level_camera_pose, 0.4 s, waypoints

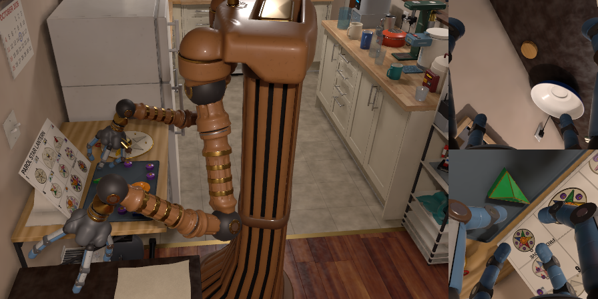R -545 1084 1570, -47 88 -9, -88 -47 -6, 67, tips 0 -45 179, 42 0 179, 0 42 179, -42 0 179. L -446 947 882, -53 85 -4, 76 50 41, 195, tips 0 110 179, 110 0 179, 0 -110 179, -110 0 179. Base. Camera 1192, 0 55 84, 100 0 0
R364771643453588491412453494067t500500500i500500500m500500500r500500500 L389737470447585496576550541195t500500500i500500500m500500500r500500500 B500500500

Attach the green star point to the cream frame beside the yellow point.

R363775639477597495405479524066t500502500i501500500m500501500r499500500 L389737471447585496577550541195
